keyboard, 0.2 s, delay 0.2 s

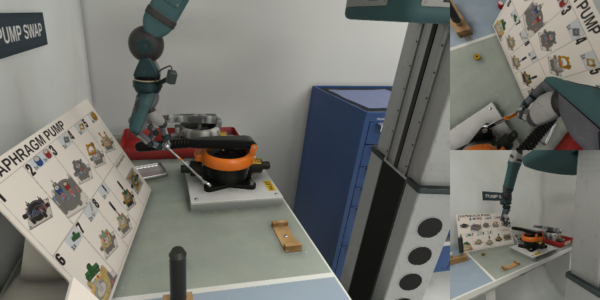R -134 302 729, 53 81 26, -73 59 -34, 0, tips 14 42 123, 18 51 124, 7 45 63. Base. Camera 478, 2 39 92, 100 -4 0

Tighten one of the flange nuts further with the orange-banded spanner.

> a3 w16 e8
